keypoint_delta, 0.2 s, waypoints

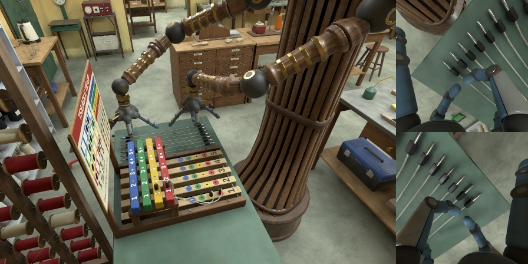R -379 823 998, 2 100 -7, -26 7 96, 14, tips 0 -17 163, 146 0 158, 0 17 163, -146 0 158. L -24 825 1095, 2 100 -7, 25 -7 -96, 14, tips 0 17 163, 146 0 158, 0 -17 163, -145 0 158. Base. Camera 853, 0 63 77, 100 1 0

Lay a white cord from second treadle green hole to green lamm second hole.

R502520501501499495499500504t500500500i500500500m500500500r500500500 L500519500500500496499500505t500500500i500500500m500500500r500500500 B500500500
